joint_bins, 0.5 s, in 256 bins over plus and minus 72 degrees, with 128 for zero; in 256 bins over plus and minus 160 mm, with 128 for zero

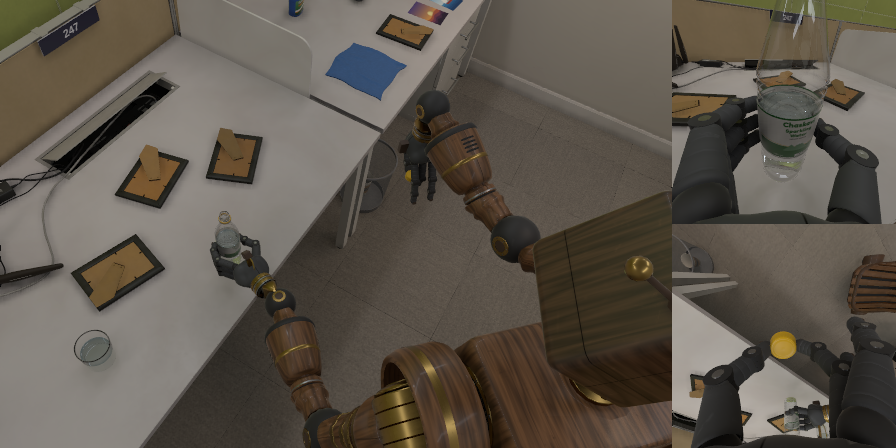R joints 64 -18 43 -8 -109 -168, 714 -41 1035, 0 0 -100, -100 -3 0, 24, tips 0 -22 144, 23 77 146, 0 19 146, -23 77 146. L joints 8 13 74 107 21 -1, 697 446 865, 90 42 -14, 42 -91 0, 53, tips 0 39 145, 23 -32 146, 0 -32 146, -23 -32 146. Torso joints 798. Camera -78 470 2086, 53 -22 -82, -25 -96 9

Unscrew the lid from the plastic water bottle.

128 128 127 128 128 128 18 128 128 128 128 128 128 128 128 128 128 128 128 138 129 104 104 139 158 77 128 128 128 128 128 128 128 128 128 128 128 128 128
